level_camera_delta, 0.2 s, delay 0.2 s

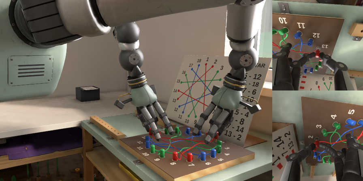R 250 253 735, -21 97 15, -76 -6 -64, 7, tips 0 -14 144, 23 83 143, 0 10 146, -23 78 145. L 46 256 774, 26 96 6, -48 7 87, 7, tips 0 13 145, 23 -78 145, 0 -12 146, -23 -82 144. Base. Camera 313, 0 17 99, 100 0 0

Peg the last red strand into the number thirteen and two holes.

R500509500500500500493t500511496i500500500m500485493r500500500 L500507500500500500493t500490496i500500500m500515493r500500500
